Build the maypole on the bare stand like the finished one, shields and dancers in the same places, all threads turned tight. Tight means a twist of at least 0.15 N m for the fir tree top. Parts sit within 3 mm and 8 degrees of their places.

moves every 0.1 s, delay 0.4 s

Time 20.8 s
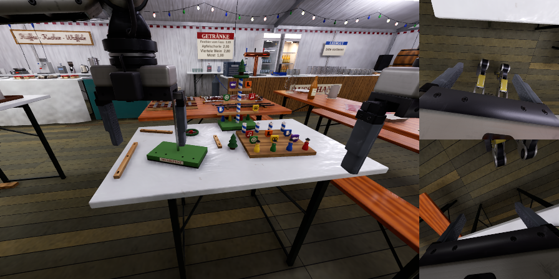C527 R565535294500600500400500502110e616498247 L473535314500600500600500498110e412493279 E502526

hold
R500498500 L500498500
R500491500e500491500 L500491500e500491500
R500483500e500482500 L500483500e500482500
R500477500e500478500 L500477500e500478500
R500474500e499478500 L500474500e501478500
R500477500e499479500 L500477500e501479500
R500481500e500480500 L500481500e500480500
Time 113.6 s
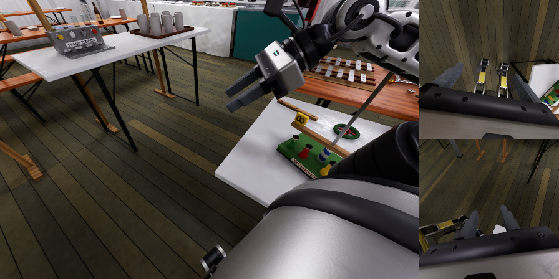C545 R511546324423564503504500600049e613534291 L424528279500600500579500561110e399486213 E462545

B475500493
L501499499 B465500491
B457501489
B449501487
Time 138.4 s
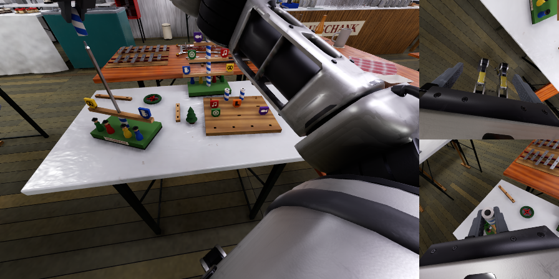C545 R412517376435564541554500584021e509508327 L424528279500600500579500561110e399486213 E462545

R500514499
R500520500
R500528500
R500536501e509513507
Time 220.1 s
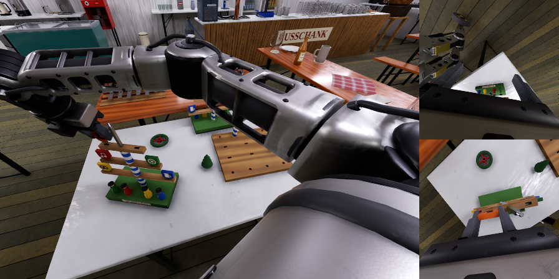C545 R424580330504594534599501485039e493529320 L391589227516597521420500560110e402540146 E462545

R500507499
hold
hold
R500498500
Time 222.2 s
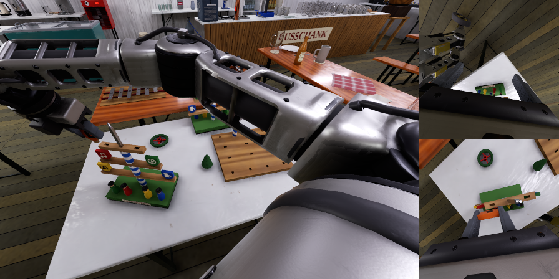C545 R421574326505594533599500485039e490526317 L391589227516597521420500560110e402540146 E462545

R503509504
R501507502
R500507500
R499507500499500500500
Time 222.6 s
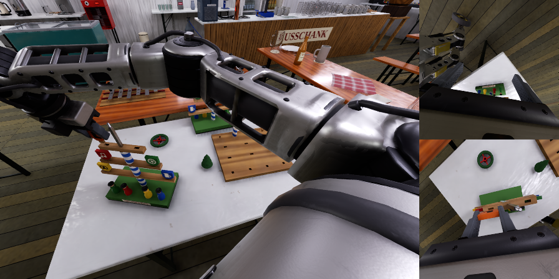C545 R424578329504594534599501485039e493528320 L391589227516597521420500560110e402540146 E462545

R499506500
R500504500499500499500
hold
hold
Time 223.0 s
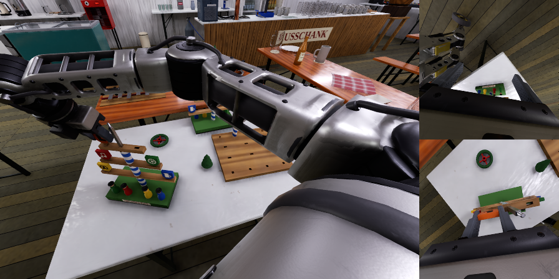C545 R424581330504594534599501485039e493529320 L391589227516597521420500560110e402540146 E462545

hold
R500500500500500500510
hold
hold
hold
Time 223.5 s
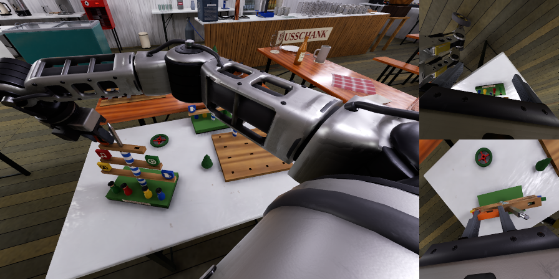C545 R424582330505594533599500485039e493530320 L391589227516597521420500560110e402540146 E462545

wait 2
R499493498
R499486495
R500479490499499500500
R502477485498497500483
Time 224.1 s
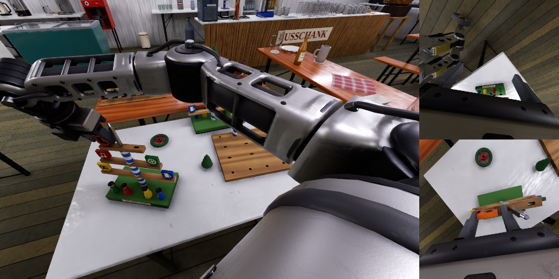C545 R424582330505594533599500485049e493530320 L391589227516597521420500560110e402540146 E462545

R505483481496494501500
R510493480495491500500
R518500485494488499500
R527505491493485499500
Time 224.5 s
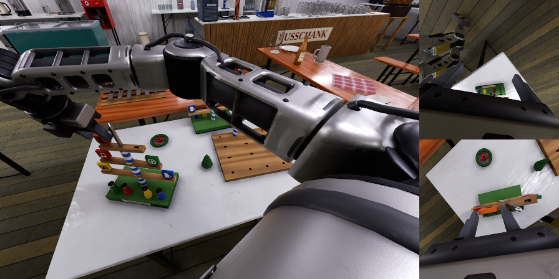C545 R424575327504595532599500487049e493526320 L391589227516597521420500560110e402540146 E462545

R538508499494481498500
R547510505494479498500
R550511510494478497500
R551511512495478497500
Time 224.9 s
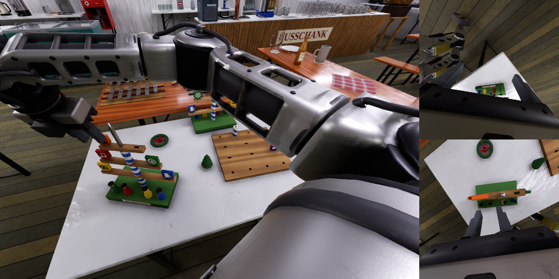C545 R430573319500597525600500502032e501526327 L391589227516596521420500560110e402540146 E462545

R551511513495479497500
R551511514495479497500
R550513516496480497500
R549514517497481498500
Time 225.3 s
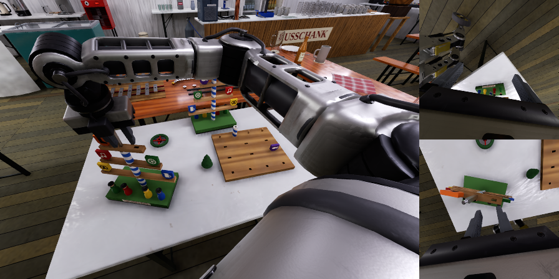C545 R450577322496599516594498534032e523530337 L391589227516596521420500560110e402540146 E462545

R548515517498482498500
R548516517498483498500
R547518518498484499500
R547518519498484499500
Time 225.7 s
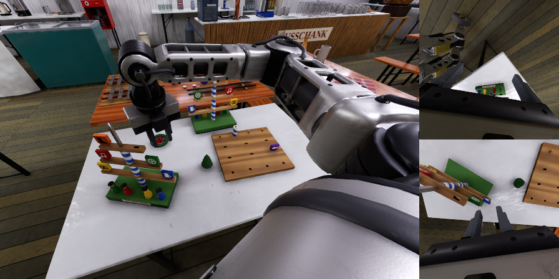C545 R473582328496600508579498562032e548534340 L391589227516596521420500560110e402540146 E462545

R547518519499485499500
R546519519499485500500
R545520520499485500500
R545520520500486500500
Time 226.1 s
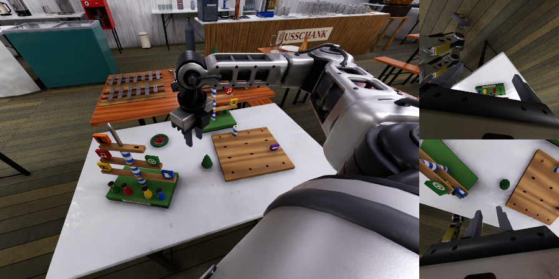C545 R494590336495600504560500580032e571536334 L391589227516596521420500560110e402540146 E462545

R545520520500486500500
R545521520500486500500
R545521520500486500500
R545521520500487500500
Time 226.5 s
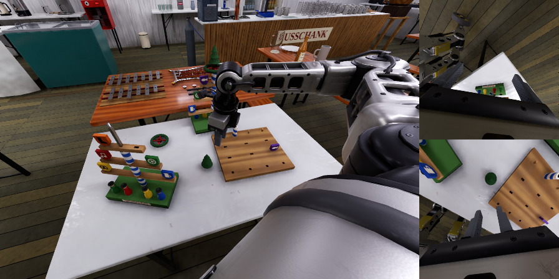C545 R514598345495600501540501591032e588536324 L391589227516597521420500560110e402540146 E462545

R544522520500487500500
R544522520500487501500
R544522521500487501500
R544522521501487501500
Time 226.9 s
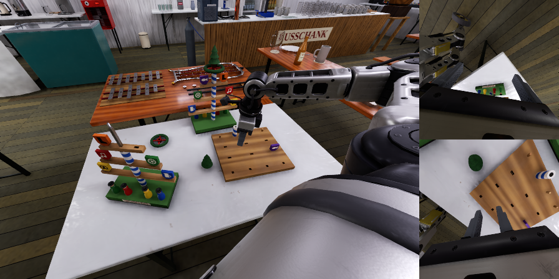C545 R535608354494600500521501598032e598534316 L391589227516597521420500560110e402540146 E462545

R543522521501488501500
R542521520500488500500
R537520517500489500500
R531516515501491501500
